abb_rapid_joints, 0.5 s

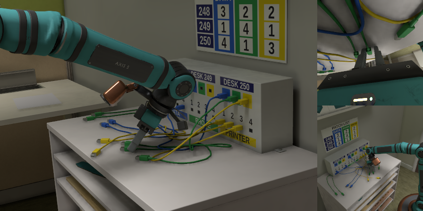R joints 8 9 106 24 92 -141, 632 7 17, -36 46 -81, -79 -61 0, 23. Camera -194 -963 436, 67 70 -24, 71 -70 -6
MoveAbsJ [8.4,9.0,105.7,23.9,92.1,-140.7], vmax, fine, tool0;
g_MoveTo 23.4;

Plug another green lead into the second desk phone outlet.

MoveAbsJ [8.1,8.3,106.5,24.9,91.2,-138.8], vmax, fine, tool0;
